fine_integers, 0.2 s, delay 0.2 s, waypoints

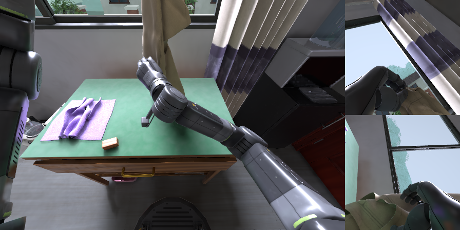R 583 76 384, 88 -11 -46, 37 77 53, 59, tips 15 10 124, 21 84 125, 4 84 125, -12 85 121, -28 87 109. L 670 45 763, 73 -48 -49, -41 28 -87, 0, tips 19 -51 120, 23 -63 127, 4 -54 125, -13 -51 122, -27 -53 109. Base. Head 0 39. Camera 171 1 632, 65 0 -76, 0 -100 0
58290,7563,38410,7611,19158,3155,5945,1528,950,12421,2096,8395,12518,378,8395,12488,-1223,8474,12136,-2778,8714,10928,67040,4457,76326,-11157,20865,-12107,0,1941,-5141,11990,2286,-6262,12707,430,-5420,12454,-1251,-5095,12195,-2704,-5267,10937,0,0,0,1,6800

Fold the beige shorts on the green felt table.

59082,7383,37913,7589,19152,3176,6021,1544,887,12423,2092,8399,12518,377,8400,12484,-1225,8455,12135,-2788,8766,10927,66981,4439,76410,-11142,20867,-12089,0,2145,-8027,10012,1886,-3236,11342,450,-4417,11862,-1251,-5086,12193,-2709,-5302,10935,23,-2,-1,106,6756
